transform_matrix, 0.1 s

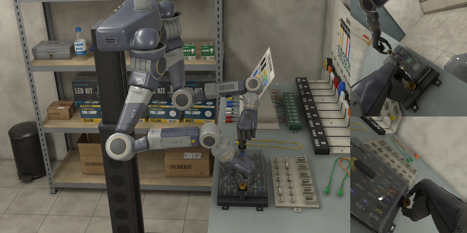R 405 -319 77, -1 1 -100, 99 12 -1, 15, tips 15 25 124, 15 68 126, 6 43 74, -10 40 66, -22 39 60. L 405 -15 76, 0 0 -100, 25 97 0, 9, tips 15 -30 124, 17 -62 126, 6 -45 62, -10 -43 56, -22 -42 51. Base. Camera 406 -1758 1035, -14 89 -43, 99 13 -5
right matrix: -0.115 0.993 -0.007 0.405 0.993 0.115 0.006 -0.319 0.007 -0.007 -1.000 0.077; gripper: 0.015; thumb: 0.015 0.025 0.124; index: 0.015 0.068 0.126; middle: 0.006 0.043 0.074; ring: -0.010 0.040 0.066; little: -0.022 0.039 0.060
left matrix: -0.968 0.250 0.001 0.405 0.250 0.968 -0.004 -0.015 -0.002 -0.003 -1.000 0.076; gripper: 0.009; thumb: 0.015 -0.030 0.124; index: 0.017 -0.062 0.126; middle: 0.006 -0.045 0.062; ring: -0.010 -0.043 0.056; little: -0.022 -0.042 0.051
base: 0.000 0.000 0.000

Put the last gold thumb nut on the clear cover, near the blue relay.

right matrix: -0.115 0.993 -0.007 0.405 0.993 0.115 0.006 -0.319 0.006 -0.006 -1.000 0.077; thumb: 0.015 0.025 0.125; little: -0.021 0.039 0.059
left matrix: -0.969 0.249 0.002 0.405 0.249 0.969 -0.001 -0.014 -0.002 -0.001 -1.000 0.076; gripper: 0.007; thumb: 0.015 -0.029 0.124; index: 0.016 -0.063 0.126; little: -0.021 -0.042 0.051
